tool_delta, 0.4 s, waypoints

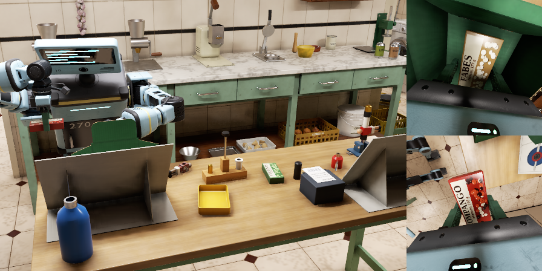R -585 595 1494, 1 100 -5, 29 -5 -95, 56. L -332 809 1452, 2 100 -5, -31 5 95, 70. Base. Camera 826, 0 39 92, 100 0 0

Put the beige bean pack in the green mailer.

R500500499500500500493 L501501421500500500501 B500500500
